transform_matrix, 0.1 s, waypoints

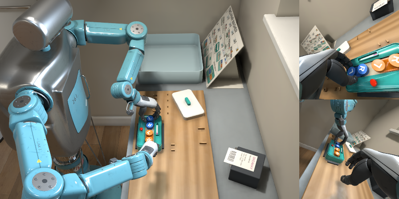R 431 -214 131, 0 25 -97, 41 88 22, 33, tips 15 23 125, 24 71 125, 6 71 125. L 418 47 81, 0 0 -100, -90 -44 0, 33, tips 16 -23 124, 24 -71 125, 6 -71 125. Base. Camera 513 -891 1067, -7 73 -68, 100 5 -5
right matrix: -0.910 0.415 0.000 0.431 0.402 0.882 0.246 -0.214 0.102 0.224 -0.969 0.131; gripper: 0.033; thumb: 0.015 0.023 0.125; index: 0.024 0.071 0.125; middle: 0.006 0.071 0.125
left matrix: 0.439 -0.898 -0.001 0.418 -0.898 -0.439 -0.001 0.047 0.001 0.001 -1.000 0.081; gripper: 0.033; thumb: 0.016 -0.023 0.124; index: 0.024 -0.071 0.125; middle: 0.006 -0.071 0.125
base: 0.000 0.000 0.000

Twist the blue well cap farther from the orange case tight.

right matrix: -0.909 0.416 0.002 0.431 0.404 0.881 0.248 -0.213 0.101 0.226 -0.969 0.130; gripper: 0.034; middle: 0.006 0.070 0.125
left matrix: 0.451 -0.893 -0.001 0.418 -0.893 -0.451 -0.001 0.047 0.000 0.002 -1.000 0.081; gripper: 0.034; thumb: 0.015 -0.022 0.124
